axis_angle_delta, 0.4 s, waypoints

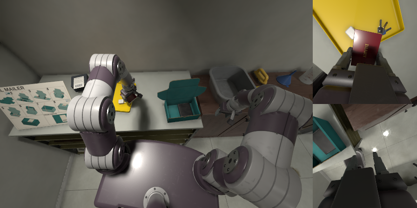R 396 -327 1002, 14 -1 -99, -5 -100 0, 48. L 481 277 941, 18 19 -97, 82 -57 4, 73. Base. Head 9 59. Camera 10 10 1675, 51 8 -86, 15 -99 0

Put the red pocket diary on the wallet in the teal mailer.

right position: 0.0 0.0 0.0; rotation: 0.55 -0.83 0.06 0.1
left position: -7.2 -13.3 1.6; rotation: -0.03 0.04 -1.00 20.9; gripper: 6.5
base: 0.0 0.0 0.0
